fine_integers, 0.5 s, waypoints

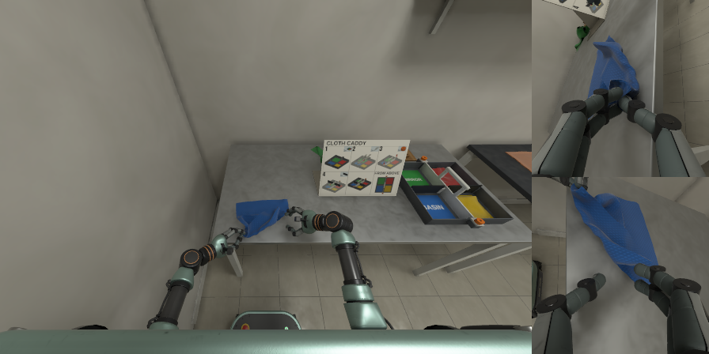R 499 -102 888, 41 59 -69, 89 -9 45, 36, tips 0 -27 145, 12 25 147, -12 26 147. L 456 110 839, 63 -64 -44, -64 -11 -76, 0, tips 0 6 146, 12 -5 146, -12 -4 147. Base. Head 0 49. Camera 130 0 1595, 66 0 -75, 0 -100 0
49872,-10190,88779,-19086,-20318,-11735,3553,0,-2727,14518,1152,2508,14695,-1152,2562,14697,45638,10980,83935,-15975,20212,-15903,0,0,626,14553,1152,-478,14644,-1152,-408,14722,0,0,0,2,8487

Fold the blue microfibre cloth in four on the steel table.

53252,-8861,89007,-15725,-24315,-10190,3421,0,-2634,14617,1152,2571,14691,-1151,2462,14697,45598,10953,83959,-15968,20212,-15910,0,0,-1570,13318,1152,1063,13857,-1152,1392,13787,47,-25,-1,-109,8549
